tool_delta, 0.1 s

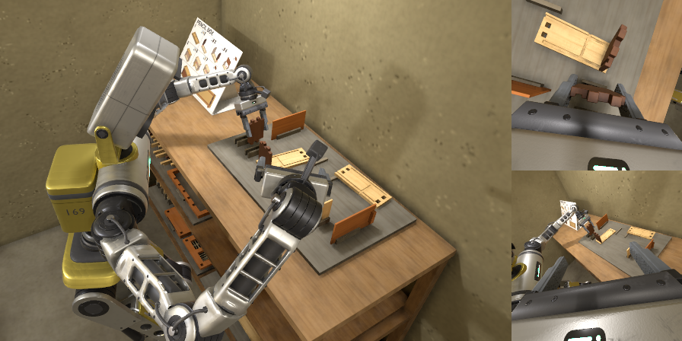R 96 532 624, 6 37 93, 99 11 -11, 110. L 47 883 1247, 28 89 -36, -79 0 -61, 67. Base. Camera 1014, 3 65 76, 100 -5 0

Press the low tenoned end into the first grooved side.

R500500500 L518491480507500486490 B500500500
